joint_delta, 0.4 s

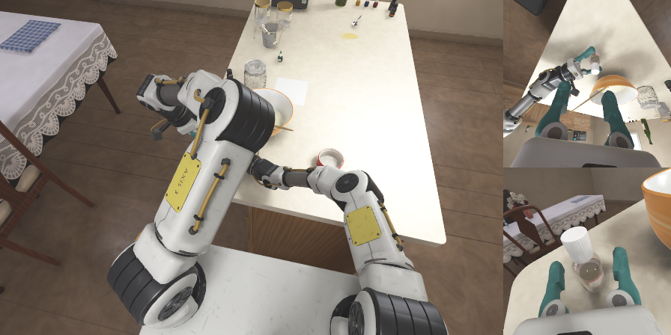R joints 0 103 47 61 104 32 -3, 550 201 45, 48 85 -20, 87 -49 0, 72. L joints -31 51 -68 110 -101 -74 -137, 475 260 227, 24 -35 -90, 91 42 8, 46. Torso joints 840. Camera 13 16 819, 53 11 -84, 21 -98 0

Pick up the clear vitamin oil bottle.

R497500502498502497500460 L500500500499500499501500
